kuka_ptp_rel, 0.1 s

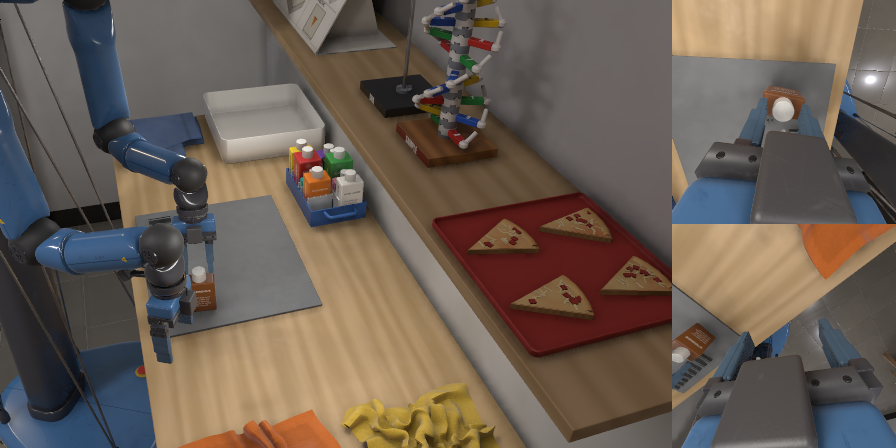R joints 13 4 110 0 -115 -13, 439 -299 195, 0 0 -100, 0 -100 0, 94. L joints -34 -3 106 8 -90 -33, 379 -25 132, 9 -24 -97, -93 -37 0, 46. Torso joints 775. Base. Camera 869 -1129 1133, -12 80 -59, 98 18 4

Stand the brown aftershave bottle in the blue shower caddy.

L: PTP_REL {A1 -0.03, A2 -0.04, A3 -0.99, A4 0.00, A5 1.05, A6 -0.51}
L: GRIP(5.7)
